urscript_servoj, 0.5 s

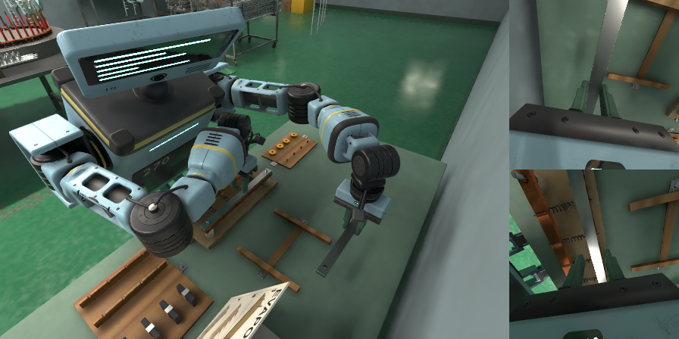R joints 120 -1 -83 110 91 -97 21, 327 79 101, 0 0 -100, 100 0 0, 36. L joints 127 12 -95 50 98 -91 -54, 666 129 113, 0 0 -100, -100 3 0, 22. Torso joints 354. Base. Camera 745 -356 674, -48 59 -65, 78 62 -2
servoj([2.0870, -0.0178, -1.4546, 1.9166, 1.5920, -1.6883, 0.3681]) # right
rq_move(172) # right
servoj([2.2239, 0.2171, -1.6653, 0.8777, 1.7071, -1.5878, -0.9432]) # left
rq_move(205) # left
set_torso([0.354])
set_base([0.000, 0.000, 0.0000])

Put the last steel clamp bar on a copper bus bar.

servoj([2.0863, -0.0170, -1.4551, 1.9156, 1.5916, -1.6878, 0.3664]) # right
servoj([2.2248, 0.2147, -1.6648, 0.8722, 1.7076, -1.5899, -0.9460]) # left
rq_move(233) # left
set_base([-0.087, 0.034, 0.0000])
